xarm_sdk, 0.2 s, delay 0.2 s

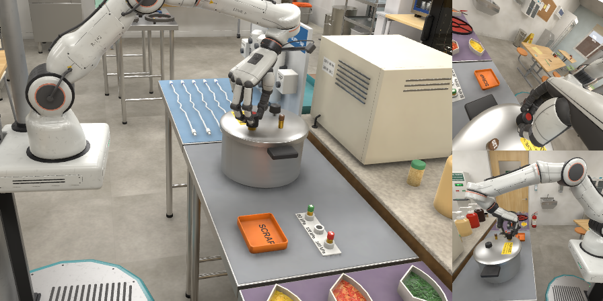R 618 6 220, 2 -1 -100, -83 -56 -1, 26, tips 21 40 176, 34 86 178, 8 88 178, -14 61 79, -31 59 72. Base. Camera 333 -1185 735, 15 87 -46, 99 -15 5
arm.set_servo_cartesian([618.4, 6.1, 219.5, -179.5, -1.1, -56.1])
arm.set_gripper_position(164)
arm.move_thumb(20.5, 39.6, 176.2)
arm.move_index(34.1, 86.1, 177.6)
arm.move_middle(8.4, 88.4, 177.6)
arm.move_ring(-14.2, 61.2, 79.3)
arm.move_little(-31.2, 59.2, 71.8)
base.move(0.0, 0.0, 0.0)

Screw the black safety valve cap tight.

arm.set_servo_cartesian([616.6, 7.9, 219.1, -179.3, 0.2, -90.8])
arm.set_gripper_position(71)
arm.move_thumb(23.0, 63.3, 169.2)
arm.move_index(32.2, 77.1, 174.5)
arm.move_middle(8.3, 77.3, 173.4)
arm.move_ring(-14.6, 60.8, 79.5)
arm.move_little(-30.5, 58.9, 72.3)
base.move(0.0, 0.1, 0.0)
